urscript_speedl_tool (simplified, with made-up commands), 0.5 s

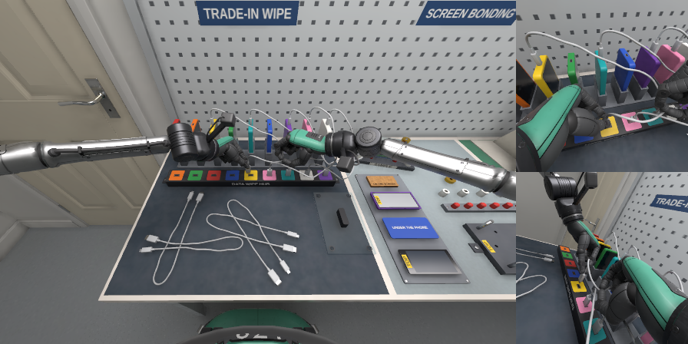R 65 381 387, -51 86 10, -71 -48 52, 0, tips 17 38 107, 19 51 108, 7 45 63, -10 43 56, -22 42 51. L -37 406 401, 59 81 -3, 9 -10 -99, 0, tips 15 -39 125, 17 -53 126, 6 -44 67, -10 -41 60, -22 -40 54. Base. Head 0 43. Camera 489, 0 74 67, 100 0 0

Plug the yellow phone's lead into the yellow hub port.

right: speedl(in_tool([0.009, -0.003, 0.000, -0.02, -0.05, 0.08]), a=5)
right: rq_move(255)
right: set_thumb([0.000, 0.000, 0.000])
right: set_index([0.000, 0.000, 0.000])
right: set_middle([0.000, 0.000, 0.000])
right: set_ring([0.000, 0.000, 0.000])
right: set_little([0.000, 0.000, 0.000])
left: speedl(in_tool([0.009, 0.001, 0.017, -0.06, -0.01, 0.09]), a=5)
left: rq_move(255)
left: set_thumb([0.000, 0.000, 0.000])
left: set_index([0.000, 0.000, 0.000])
left: set_middle([0.000, 0.000, 0.000])
left: set_ring([0.000, 0.000, 0.000])
left: set_little([0.000, 0.000, 0.000])
set_base([0.000, 0.000, 0.000])
set_head([0.00, 0.00])
